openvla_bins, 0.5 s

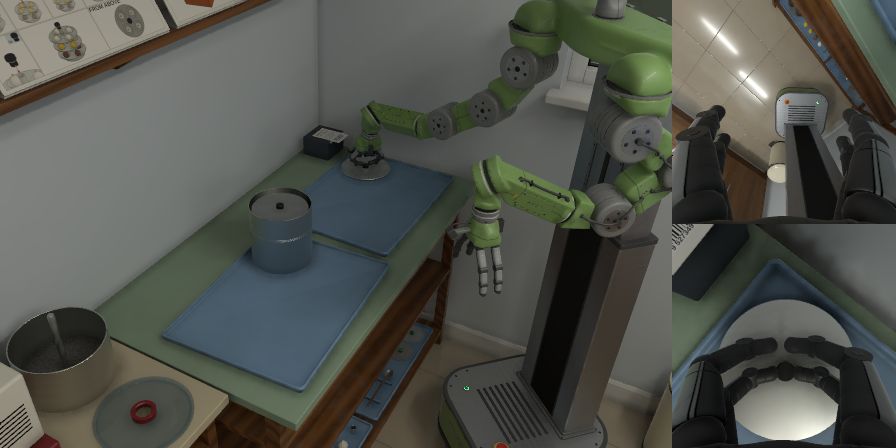R 103 -229 2386, -9 53 84, 98 -9 16, 6, tips 18 -14 129, 18 8 128, -18 17 130, -18 -15 131. L 329 108 1538, -1 83 56, -27 -54 80, 126, tips 18 74 147, 18 -74 147, -18 -74 147, -18 74 147. Base. Camera 1177, 1 -83 -56

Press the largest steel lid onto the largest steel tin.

125 109 108 128 127 127 0 128 130 127 128 126 127 128 125 127 128 132 125 128 128 128 128 128 128 255 128 128 128 128 128 128 128 128 128 128 128 128 128 128 128
